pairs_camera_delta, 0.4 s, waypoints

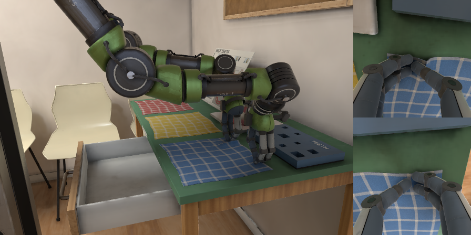R 231 112 780, 4 95 30, 29 28 -92, 1, tips 0 -9 145, 12 9 146, -12 9 146. L 187 68 932, 3 95 30, 29 28 -92, 0, tips 0 7 144, 12 -7 145, -12 -7 145. Base. Camera 1147, -4 -95 -30

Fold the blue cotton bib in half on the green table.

R: position x=+0 y=-1 z=-3 grip=+23 thumb thumb_x=+0 thumb_y=-11 thumb_z=+1 index index_x=+0 index_y=+11 index_z=+1 middle middle_x=+0 middle_y=+11 middle_z=+1 | L: position x=-2 y=+1 z=+3 grip=+43 thumb thumb_x=+0 thumb_y=+24 thumb_z=+2 index index_x=+0 index_y=-23 index_z=+1 middle middle_x=+0 middle_y=-24 middle_z=+1 | base forward=+0 left=+0 turn_left=+0.0
